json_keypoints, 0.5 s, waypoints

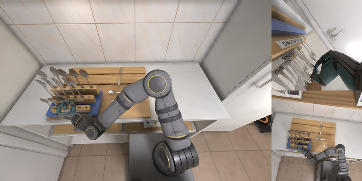R 289 485 161, 92 37 14, -37 93 3, 0, tips 15 31 90, 16 45 92, 5 37 55. Base. Head -2 53. Camera 13 157 595, 60 -2 -80, -3 -100 0
{"arm": {"points": [178.4, 441.3, 144.7, 292.7, 476.0, 160.6, 285.2, 494.5, 161.2], "thumb": [14.8, 30.9, 90.2], "index": [16.1, 44.8, 91.9], "middle": [5.2, 37.5, 55.0]}, "base": [0.0, 0.0, 0.000], "head": [-0.034, 0.927]}

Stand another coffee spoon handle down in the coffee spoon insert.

{"arm": {"points": [177.0, 477.1, 154.0, 297.5, 479.2, 153.4, 295.4, 499.4, 154.4], "thumb": [15.7, 33.4, 89.2], "index": [16.6, 41.7, 90.6], "middle": [5.2, 37.5, 54.9]}, "base": [0.0, -0.1, 0.000]}
